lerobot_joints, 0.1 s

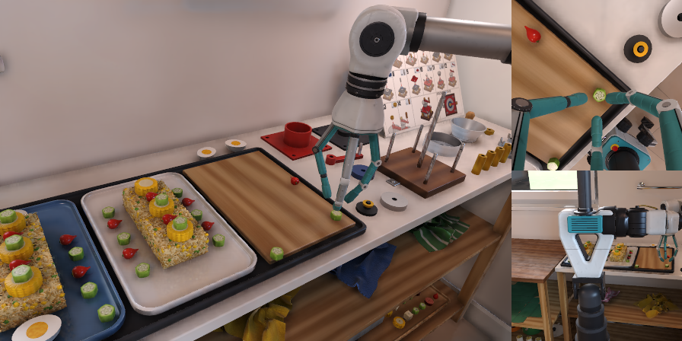R joints 83 81 -80 112 -93 88 26, 430 -368 63, 0 1 -100, -100 -8 0, 29, tips 0 -21 200, 18 10 200, -18 11 199. Torso joints 277. Camera 112 162 458, 61 -60 -51, -66 -75 9
{"j1.pos": 82.9, "j2.pos": 80.8, "j3.pos": -80.1, "j4.pos": 112.2, "j5.pos": -92.9, "j6.pos": 88.1, "j7.pos": 26.5, "grip.pos": 17, "thumb_x.pos": 0.0, "thumb_y.pos": -21.1, "thumb_z.pos": 199.6, "index_x.pos": 17.8, "index_y.pos": 10.2, "index_z.pos": 199.6, "middle_x.pos": -18.4, "middle_y.pos": 10.7, "middle_z.pos": 199.5, "t1.pos": 276.6}

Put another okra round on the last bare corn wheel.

{"j1.pos": 82.7, "j2.pos": 81.4, "j3.pos": -80.1, "j4.pos": 112.2, "j5.pos": -93.0, "j6.pos": 88.1, "j7.pos": 26.0, "grip.pos": 17, "thumb_x.pos": 0.0, "thumb_y.pos": -21.1, "thumb_z.pos": 199.5, "index_x.pos": 18.0, "index_y.pos": 10.2, "index_z.pos": 199.6, "middle_x.pos": -18.5, "middle_y.pos": 10.9, "middle_z.pos": 199.5, "t1.pos": 276.6}
